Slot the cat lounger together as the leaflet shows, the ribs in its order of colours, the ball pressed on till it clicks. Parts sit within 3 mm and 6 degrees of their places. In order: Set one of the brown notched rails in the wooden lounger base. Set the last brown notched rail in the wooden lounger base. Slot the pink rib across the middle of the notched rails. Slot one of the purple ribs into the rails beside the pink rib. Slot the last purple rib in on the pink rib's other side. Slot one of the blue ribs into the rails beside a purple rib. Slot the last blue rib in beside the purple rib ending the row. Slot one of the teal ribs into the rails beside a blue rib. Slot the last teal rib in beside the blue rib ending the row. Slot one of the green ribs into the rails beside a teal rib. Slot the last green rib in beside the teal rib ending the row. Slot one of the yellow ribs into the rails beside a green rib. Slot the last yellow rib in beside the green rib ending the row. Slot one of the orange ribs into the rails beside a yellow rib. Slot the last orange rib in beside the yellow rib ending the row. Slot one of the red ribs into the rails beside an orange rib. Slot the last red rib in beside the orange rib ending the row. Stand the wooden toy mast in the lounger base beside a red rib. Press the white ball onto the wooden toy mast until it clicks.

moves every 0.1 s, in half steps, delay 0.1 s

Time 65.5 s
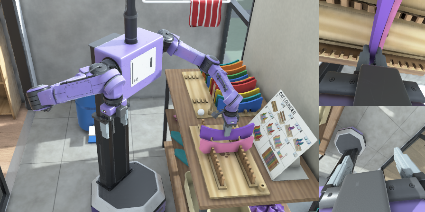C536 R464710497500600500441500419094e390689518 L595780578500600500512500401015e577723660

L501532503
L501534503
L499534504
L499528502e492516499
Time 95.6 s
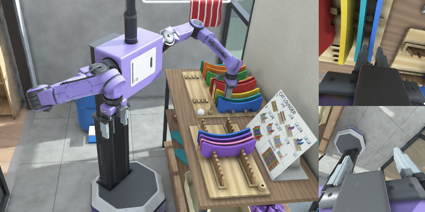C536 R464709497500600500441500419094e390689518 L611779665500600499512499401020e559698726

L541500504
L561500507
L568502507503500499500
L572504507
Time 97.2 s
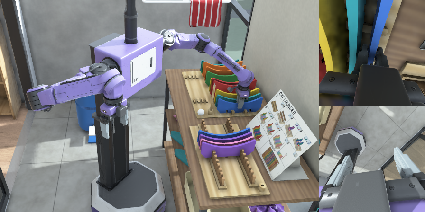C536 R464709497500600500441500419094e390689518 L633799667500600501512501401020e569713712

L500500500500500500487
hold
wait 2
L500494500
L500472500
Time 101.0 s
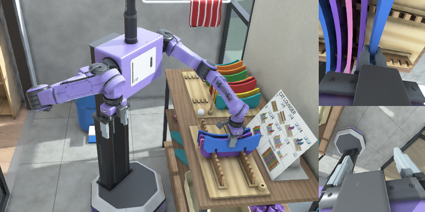C536 R464709497500600500441500419094e390689518 L598778556500600501511500401015e569717635

L501508503
L501518503
L501528503
L499532502
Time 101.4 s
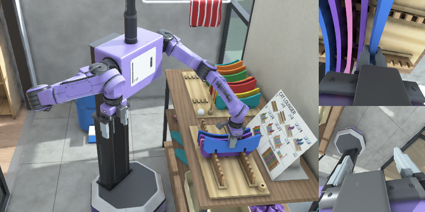C536 R464709497500600500441500419094e390689518 L598780556500600501511501401015e569718635

L499534502
L499532504
L501530503
L501524498
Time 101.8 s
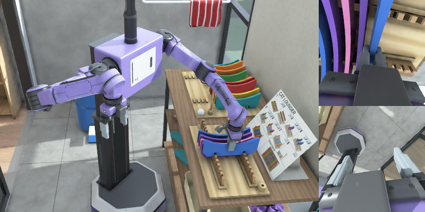C536 R464709497500600500441500419094e390688518 L598785557501600500511500401014e568719634

L501516496
L501510496
L501508498
L500506500
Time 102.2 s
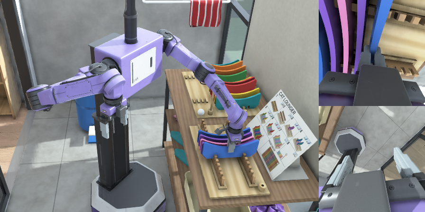C536 R464709497500600500441500419094e390689518 L598788556500600501511501401011e567720633

L501506504
L501506504
L501508503
L500512500
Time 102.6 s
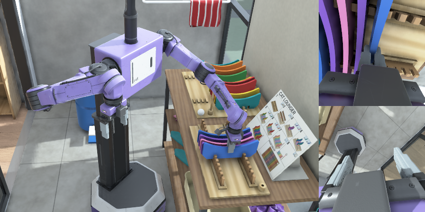C536 R464710497500600500441500419094e390689518 L598789557500600500511500401011e567720633

L500518500
L500524500
L500528500
L500526500
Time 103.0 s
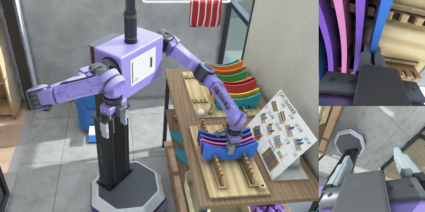C536 R464709497500600500441500419094e390689518 L598792556500600501511500401011e566721632

hold
L500510500e496510501
hold
hold
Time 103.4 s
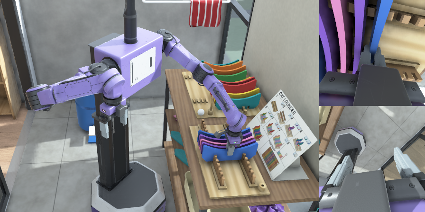C536 R463709498500600500441500419094e390689518 L598793556501600500511500401011e565721631

hold
L500510500500500500510
L500510500500500500509
hold
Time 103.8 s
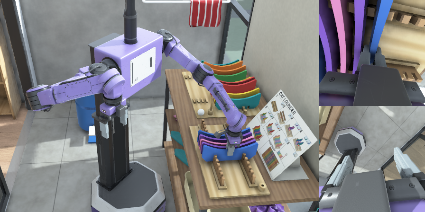C536 R463709498500600500441500419094e390689518 L598793556501600500511500401021e565722632

L502500501
L499492502
L499472502
L500446500
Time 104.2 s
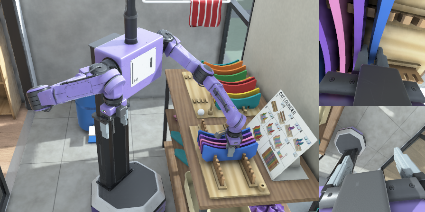C536 R464709497500600500441500419094e390689518 L598794557501600500511500401020e565723632

L502414501e523476519
L501396509
L504402537
L506426572501500498500
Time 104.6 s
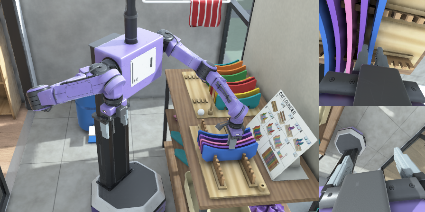C536 R464710497500600500441500419094e390689518 L598778557501600500511500401020e569719635

L510460603501498496500e547502612
L511486619502498494500e537510622
L512504626502500494500e527512626
L512506627502500494500e519504626
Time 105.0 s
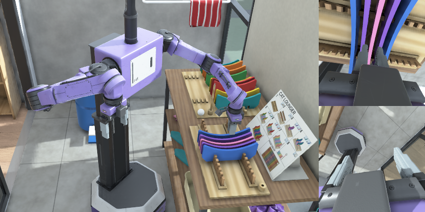C536 R464709498500600500441500419094e390689518 L600771575504600500512500401020e577718654

L510506627501500496500e509500624
L510506627501500496500e500496619
L512506627502500494500e492490618
L512508627e483486617
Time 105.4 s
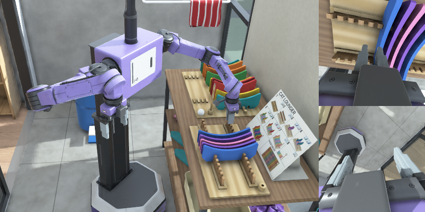C536 R464709497500600500441500419094e390689518 L602772598508600500512499401020e580718677

L512508627502500494500
L512506627502500494500
L512506627502500494500
L512506626502498494500
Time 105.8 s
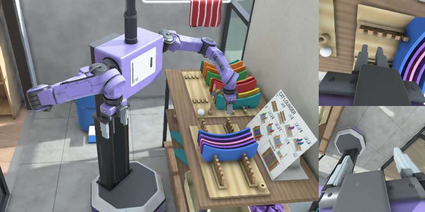C536 R464709497500600500441500419094e390689518 L604773620512599501512499401020e576714698

L510506625502498494500
L512504626502500494500
L510504625502500494500
L510504625502500494500
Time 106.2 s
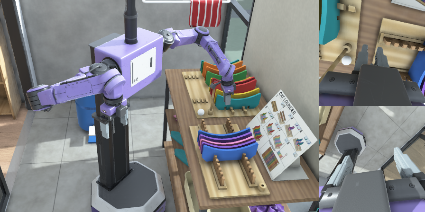C536 R464709497500600500441500419094e390689518 L606774643516599501512499401020e567705717

L511506623502500494500
L512504619
L510504601501500496500e445446540
L508502577e461454524
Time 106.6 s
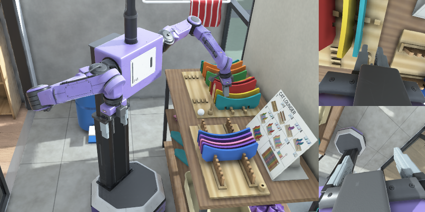C536 R464709497500600500441500419094e390689518 L608775665519598502512500401020e556694729

L503502544e478472513
L502500518501500498500
hold
hold
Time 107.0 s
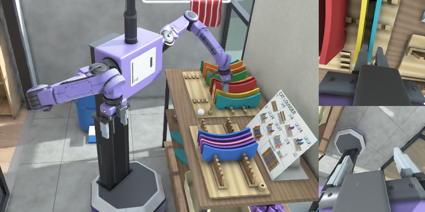C536 R464709497500600500441500419094e390689518 L609775673521598502512500401020e550688733

hold
L523500502
L547500506
L568500507
L573502509
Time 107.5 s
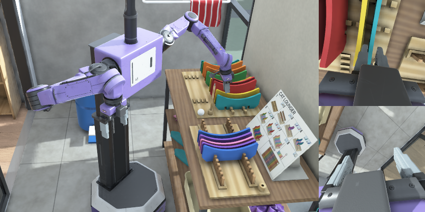C536 R464709497500600500441500419094e390689518 L613775674521598502512500401020e552690732

L574504507
L571512509500498500500
L553542506
L533572503
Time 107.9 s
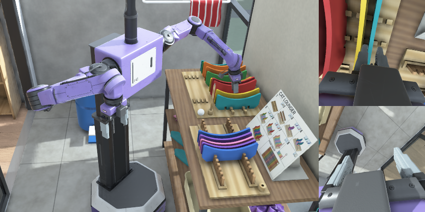C536 R464709497500600500441500419094e390689518 L626776675520598502512500401020e557695728

L516590502
L510588501
L509572503
L510552501
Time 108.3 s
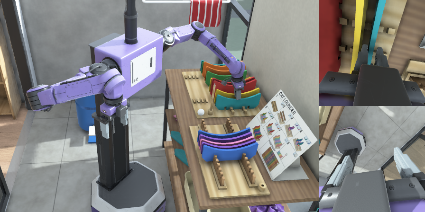C536 R464709497500600500441500419094e390689518 L631790676520598503513500401020e562701724

L508528501
L504512499
hold
hold
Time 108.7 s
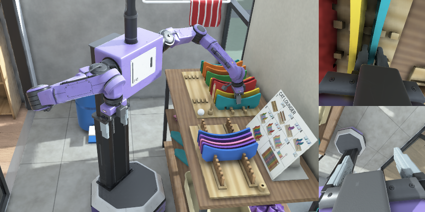C536 R464709497500600500441500419094e390689518 L633797676520598503513500401020e563704721

L499500502500500500486
hold
hold
L500500500
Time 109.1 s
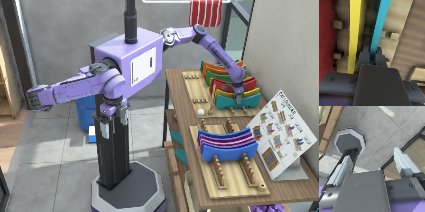C536 R464709497500600500441500419094e390689518 L633797676520598503513500401015e563704721

L500496500
L500472500
L500440500
L501404498
L498382493
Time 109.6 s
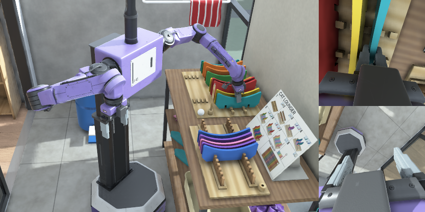C536 R464709497500600500441500419094e390689518 L633792676521598503513500401015e562703722

L491382471
L485396441
L476424408
L473446386e529526466
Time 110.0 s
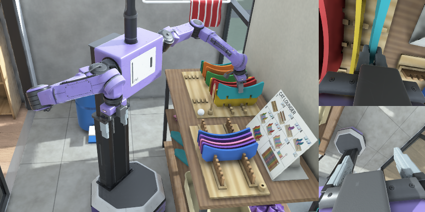C536 R464709498500600500441500419094e390689518 L631772672521598503513500401015e560698725

L468460376
L467466373
L469468374
L467472373
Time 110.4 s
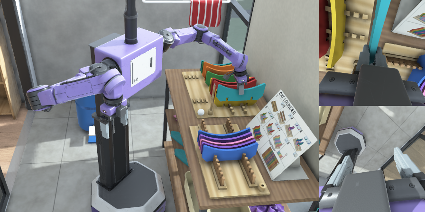C536 R464709497500600500441500419094e390689518 L626764650520598503513500401015e567703718

L467478373e544532418
L466484371e541534409
L466490371e537530403
L466492371e533520397
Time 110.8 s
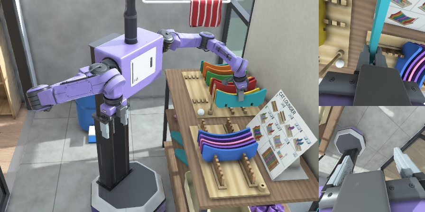C536 R464709497500600500441500419094e390689518 L620759627520598503513500401015e575708703

L467492371e528512393
L466494371498502499500e521510388
L466494371e513508386
L466494371e505506381
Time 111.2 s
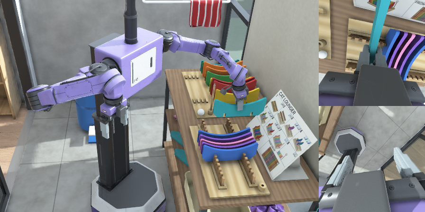C536 R464709497500600500441500419094e390689518 L614758604520598503513500401015e581711683

L466494371e496500380
L465494373e488496379
L467494373e478494377
L467496371e467490378
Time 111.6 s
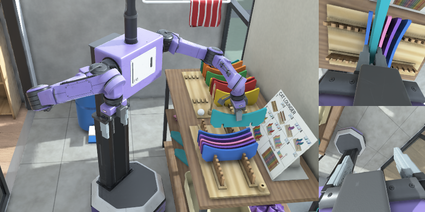C536 R464709497500600500441500419094e390689518 L607757580520598503512500401015e581712661

L467504373e456490374
L469518380e446492379
L476554408e445512404
L485588441
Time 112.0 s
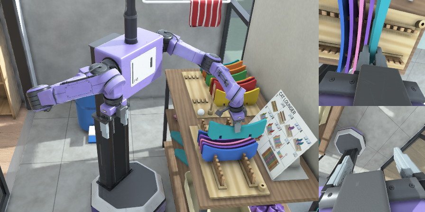C536 R464709497500600500441500419094e390689518 L601758557520598503512501401015e573710637

L494600475
L503584492
L504552501
hold
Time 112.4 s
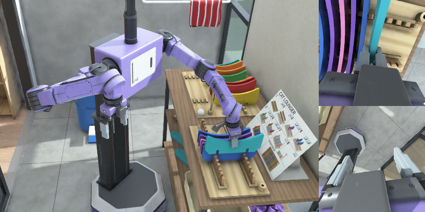C536 R464710497500600500441500419094e390689518 L599773549520598503512500401015e566714629

hold
hold
hold
L501510503
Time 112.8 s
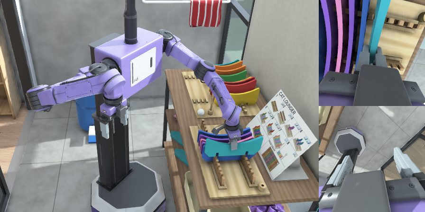C536 R464709497500600500441500419094e390689518 L599776549521598502512500401015e566715629

L499518502
L499528502
L500532500
L499534502e491518497
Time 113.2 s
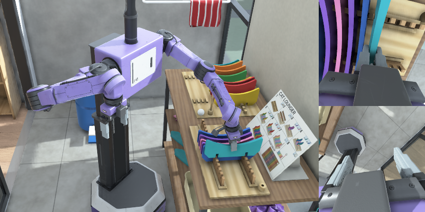C536 R464709497500600500441500419094e390689518 L599779549520598502512500401015e565716629

L501532504
L499528504
L502522501
L501514496
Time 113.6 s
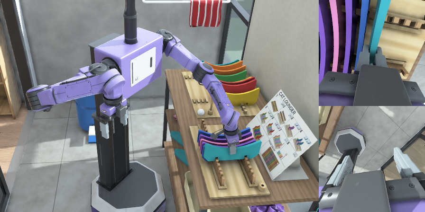C536 R464709497500600500441500419094e390689518 L599784550521598502512499401015e564719628

L502510494
L501506496
L502506501
L501504504
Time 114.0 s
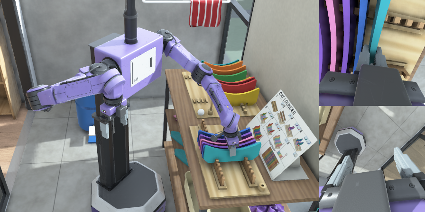C536 R464709497500600500441500419094e390689518 L599786549521598503512500401015e562719626

L500506506
L501510504
L501514503
L502518501
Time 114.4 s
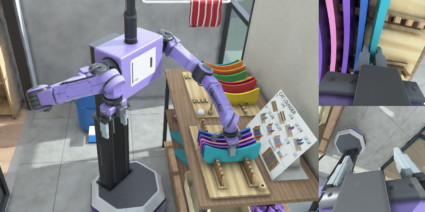C536 R464710497500600500441500419094e390689518 L599787549521598502512499401015e563719628

L502526501
L502530501
L502530501
hold
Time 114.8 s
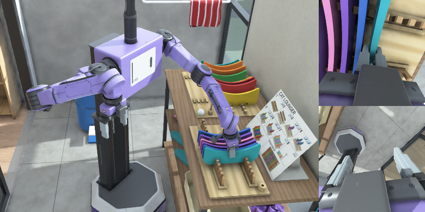C536 R463709498500600500441500419094e390689518 L599790549521598502512499401015e562720626

L501508503
L499504502
hold
hold
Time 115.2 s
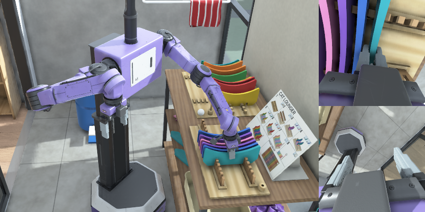C536 R464709497500600500441500419094e390689518 L599791549520598502512499401015e561720626

L499504502502500501510
L499504502502500501505
hold
hold
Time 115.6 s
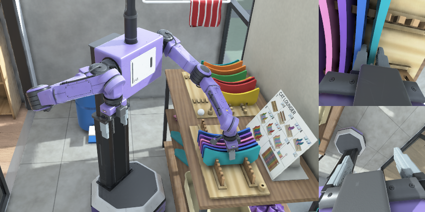C536 R464709497500600500441500419094e390689518 L599792549520598503512500401020e561720625

L500484500
L500456500
L502422501e526480522
L501394504e532472529
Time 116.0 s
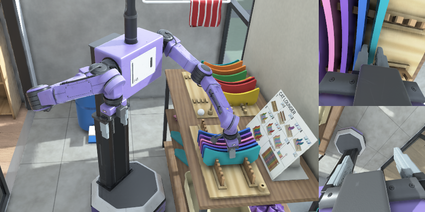C536 R464709497500600500441500419094e390689518 L599787549520598503512500401020e562719626

L503392527e543476545
L506410561501500498500e557486578
L512444598501502498500e563500610
L513476624e558510629
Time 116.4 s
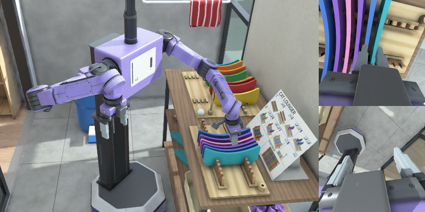C536 R464710497500600500441500419094e390689518 L600770555521598502512500401020e570715634

L513496634500502500500e547510636
L513504636503502499500e534504636
L511506636503502499500e522500635
L512506634503504499500e510498633
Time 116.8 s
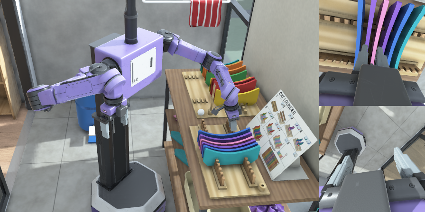C536 R464709498500600500441500419094e390689518 L602768579523597501510499401020e579717659

L511506636e500496632
L513506636e489490630
L513506636503502499500e481482629
L513506636e472474626
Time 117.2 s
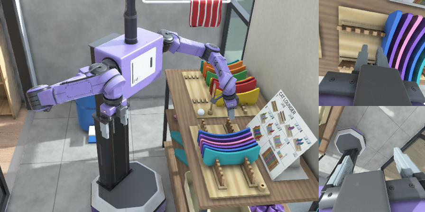C536 R464709497500600500441500419094e390689518 L605769603524597501508499400020e580716683

L513504634503504499500e463470621
L513504634
L513506636501502498500
L513504634501502498500
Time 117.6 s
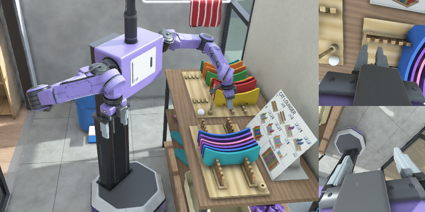C536 R464709497500600500441500419094e390689518 L607769627525597501506500400020e573710705

L512504634
L512502632500504500500
L512504634
L512504634501504498500
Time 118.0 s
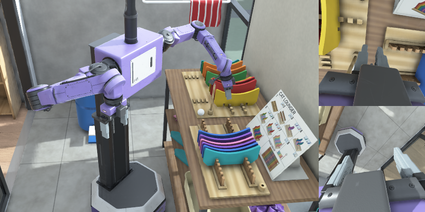C536 R464709497500600500441500419094e390689518 L609770652526597500504499400020e562699724

L512504634
L512502632501502498500e426438541
L512502632501502498500
L514502633
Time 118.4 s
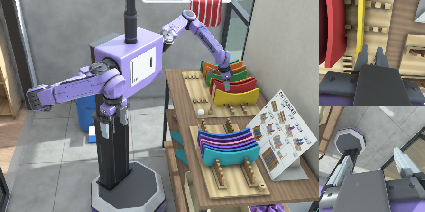C536 R464709498500600500441500419094e390689518 L611771676527596500503499400020e548687734

L514504633501502498500
L514504633501504498500
L512506634
L512506634501502498500
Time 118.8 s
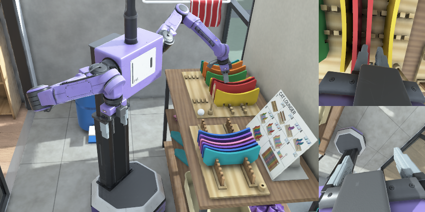C536 R464709497500600500441500419094e390689518 L614771700528596500501499400020e536680738

L512508634501502498500
L512508632501504498500
L512508632
L512508632501504496500
